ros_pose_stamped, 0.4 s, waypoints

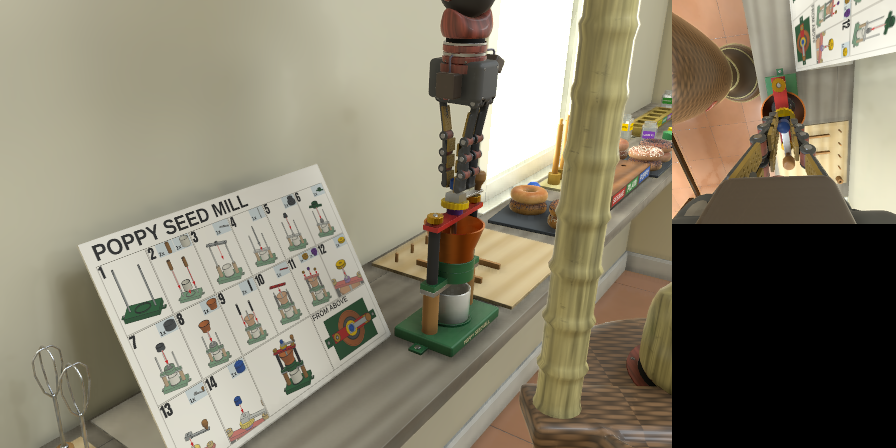R 379 255 269, 0 0 -100, 65 76 0, 17. Base. Camera -594 388 564, 93 5 -36, 5 -100 -1
pose: {position: {x: 0.3789, y: 0.2553, z: 0.2685}, orientation: {x: 0.344, y: 0.939, z: 0.002, w: 0.001}}
gripper: {position: 0.0175}
base: {forward: 0.0000, left: 0.0000, turn_left: 0.000}

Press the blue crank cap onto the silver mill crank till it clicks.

pose: {position: {x: 0.3788, y: 0.2553, z: 0.2594}, orientation: {x: 0.344, y: 0.939, z: 0.002, w: 0.001}}
gripper: {position: 0.0101}
base: {forward: -0.0001, left: 0.0001, turn_left: 0.000}
